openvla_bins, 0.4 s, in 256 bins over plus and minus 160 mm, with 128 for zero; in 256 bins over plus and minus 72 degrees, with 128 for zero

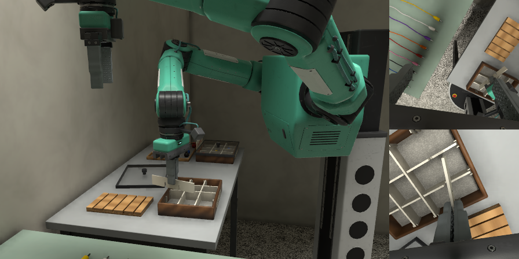R -60 137 893, 0 98 22, -49 19 -85, 2. L -180 -98 636, 1 97 22, -10 -22 97, 110. Camera 419, -1 -97 -22

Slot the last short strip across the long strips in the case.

158 139 127 128 102 122 0 128 128 128 128 128 128 255
